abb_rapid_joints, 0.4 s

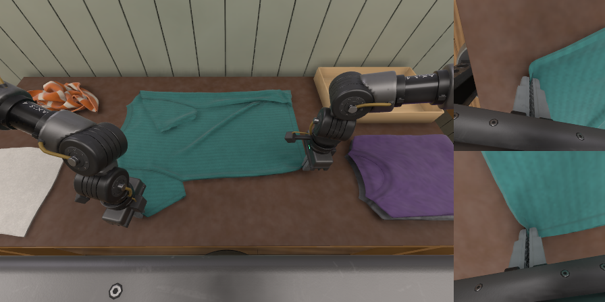R joints 88 37 -114 113 -67 -11 -105, 445 -256 16, 0 0 -100, 100 1 0, 3. L joints 86 33 -123 142 -70 -29 93, 295 248 16, 0 0 -100, 98 -21 -1, 3. Torso joints 730. Base. Head 0 57. Camera 120 0 612, 54 0 -84, 0 -100 0
T_ROB_R: MoveAbsJ [88.5,36.6,-114.2,113.4,-67.2,-10.9,-105.5], vmax, fine, tool0;
T_ROB_R: g_MoveTo 2.9;
T_ROB_L: MoveAbsJ [86.4,33.0,-122.6,142.5,-69.9,-28.5,93.2], vmax, fine, tool0;
T_ROB_L: g_MoveTo 3.1;
Set_torso [730.2];
Set_base [0.0,0.0,0.0];
Set_head [-0.1,57.3];

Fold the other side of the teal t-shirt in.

T_ROB_R: MoveAbsJ [90.5,38.5,-113.8,116.0,-68.6,-9.6,-104.7], vmax, fine, tool0;
T_ROB_R: g_MoveTo 3.4;
T_ROB_L: MoveAbsJ [97.5,31.6,-128.8,143.1,-62.1,-22.2,93.6], vmax, fine, tool0;
T_ROB_L: g_MoveTo 2.7;
Set_torso [732.3];
Set_base [0.2,0.0,0.0];
